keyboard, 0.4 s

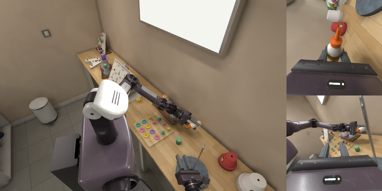R 167 759 344, -16 3 99, 90 42 13, 33. L 337 881 620, 78 31 -54, -36 93 3, 37. Base. Camera 1034, -3 68 73, 100 4 0

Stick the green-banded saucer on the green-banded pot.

R> s1 L> d33 f22 s89 k18 q3 j18 x6
